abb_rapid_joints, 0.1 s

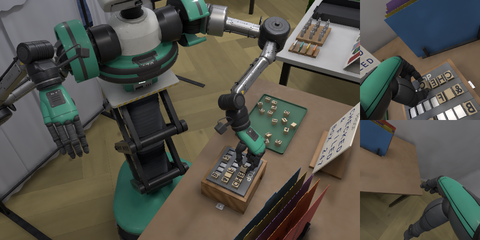R joints 24 71 23 139 80 -106 41, 352 -301 366, 0 0 -100, 100 0 0, 96, tips 15 -12 123, 21 106 124, 4 106 125, -13 107 122, -28 104 102. L joints 87 49 -95 114 47 -78 105, 506 139 119, -1 -19 -98, -87 -48 10, 7, tips 15 -31 124, 16 -61 125, 7 -45 63, -10 -42 56, -22 -42 51. Torso joints 269. Base. Camera 983 -316 954, -64 31 -70, 48 88 -5
T_ROB_R: MoveAbsJ [23.9,70.8,23.4,139.1,80.2,-105.8,40.8], vmax, fine, tool0;
T_ROB_R: g_MoveTo 96.0;
T_ROB_R: Set_thumb [15.0,-12.1,123.1];
T_ROB_R: Set_index [21.1,105.7,124.2];
T_ROB_R: Set_middle [4.0,106.3,125.3];
T_ROB_R: Set_ring [-12.5,106.7,121.6];
T_ROB_R: Set_little [-28.1,104.4,102.2];
T_ROB_L: MoveAbsJ [86.9,48.7,-95.4,113.5,46.8,-78.0,104.5], vmax, fine, tool0;
T_ROB_L: g_MoveTo 6.6;
T_ROB_L: Set_thumb [15.4,-31.4,123.9];
T_ROB_L: Set_index [16.0,-60.8,125.3];
T_ROB_L: Set_middle [6.8,-45.2,62.9];
T_ROB_L: Set_ring [-10.4,-42.1,55.9];
T_ROB_L: Set_little [-21.9,-41.7,50.8];
Set_torso [268.7];
Set_base [0.0,0.0,0.0];

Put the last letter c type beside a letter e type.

T_ROB_R: Set_thumb [14.9,-12.0,123.1];
T_ROB_R: Set_index [21.1,105.6,124.3];
T_ROB_R: Set_middle [3.9,106.3,125.3];
T_ROB_R: Set_ring [-12.6,106.7,121.6];
T_ROB_L: MoveAbsJ [86.1,48.5,-95.8,113.2,46.0,-77.4,104.8], vmax, fine, tool0;
T_ROB_L: g_MoveTo 0.0;
T_ROB_L: Set_thumb [16.0,-44.1,120.3];
T_ROB_L: Set_index [17.3,-48.9,121.3];
T_ROB_L: Set_ring [-10.6,-42.3,55.8];
T_ROB_L: Set_little [-21.2,-40.9,51.3];
